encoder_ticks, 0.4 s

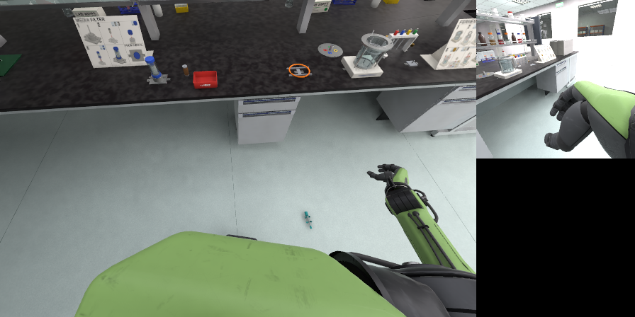R joints -17 51 95 -34 110, 477 -487 1024, 59 19 -79, 45 -88 12, 31, tips 15 24 124, 24 70 125, 6 70 125, -10 40 66. Torso joints 914. Base. Camera 115 8 1652, 48 6 -87, 13 -99 0
1851,2627,3126,1660,3296,31,15,24,124,24,70,125,6,70,125,-10,40,66,914,0,0,2048

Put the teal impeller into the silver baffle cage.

1768,2698,3009,1858,3585,31,15,24,124,24,70,125,6,69,125,-11,40,66,914,0,0,2048
